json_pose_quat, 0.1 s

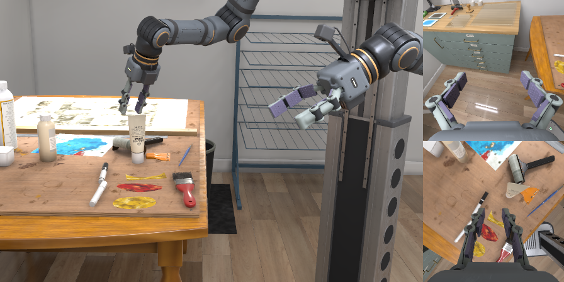R 386 -448 193, 0 -42 -91, -98 16 -8, 37. L 571 195 312, 76 -42 -50, -52 -85 -8, 106. Camera 1277 704 524, -70 -66 -28, -69 72 2
{"right": {"position": [0.386, -0.448, 0.193], "rotation": [0.135, 0.628, -0.749, 0.164], "gripper": 0.037}, "left": {"position": [0.571, 0.195, 0.312], "rotation": [0.102, 0.828, -0.254, 0.490], "gripper": 0.106}}

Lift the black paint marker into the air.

{"right": {"position": [0.421, -0.458, 0.201], "rotation": [0.151, 0.553, -0.806, 0.150], "gripper": 0.034}, "left": {"position": [0.571, 0.194, 0.312], "rotation": [0.103, 0.827, -0.255, 0.490]}}
